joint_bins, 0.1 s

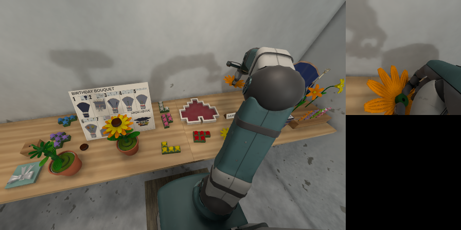R joints 35 19 88 35 10, 573 -337 238, 7 8 -99, 73 -68 0, 9, tips 17 29 106, 18 62 108, 6 44 70. Torso joints 483. Base. Head -12 49. Camera 17 157 672, 65 -13 -75, -20 -98 0

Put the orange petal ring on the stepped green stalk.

128 128 128 128 128 20 128 128 128 128 128 128 128 128 128 135 128 128 128 128 128
